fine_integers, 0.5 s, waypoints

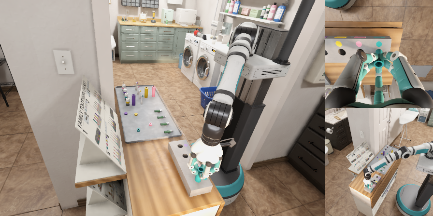R 593 505 94, 0 0 -100, 85 52 0, 17, tips 0 -17 146, 16 -5 146, 10 13 146, -10 13 147, -16 -5 146. Base. Camera 933 850 632, -36 -77 -53, -93 37 9
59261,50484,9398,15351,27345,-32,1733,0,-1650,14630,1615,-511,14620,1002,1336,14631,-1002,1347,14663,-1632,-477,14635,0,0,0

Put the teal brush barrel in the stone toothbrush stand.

59278,50483,8005,15349,27342,-31,246,0,-129,13700,-416,253,13330,-119,-548,13329,117,-836,13069,368,423,13235,-1,6,-1
